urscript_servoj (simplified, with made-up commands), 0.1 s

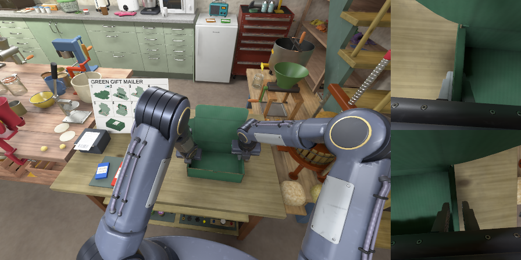R joints -10 48 8 94 -49 45 47, 535 -107 83, 20 -8 -98, 6 -99 10, 22. L joints -31 55 -31 107 -21 3 37, 529 134 22, 40 2 -91, 6 -100 0, 9. Torso joints 526. Base. Head 11 47. Camera 51 15 741, 67 14 -73, 20 -98 0
right: servoj([-0.1685, 0.8359, 0.1320, 1.6358, -0.8635, 0.7793, 0.8126])
right: rq_move(205)
left: servoj([-0.5416, 0.9686, -0.5329, 1.8679, -0.3742, 0.0514, 0.6463])
left: rq_move(233)
set_torso([0.526])
set_base([0.000, 0.000, 0.0000])
set_head([0.2001, 0.8120])

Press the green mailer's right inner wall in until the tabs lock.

right: servoj([-0.1875, 0.8472, 0.1352, 1.6067, -0.8459, 0.8566, 0.7934])
left: servoj([-0.5551, 0.9928, -0.5564, 1.8762, -0.3684, 0.0103, 0.6560])
left: rq_move(236)
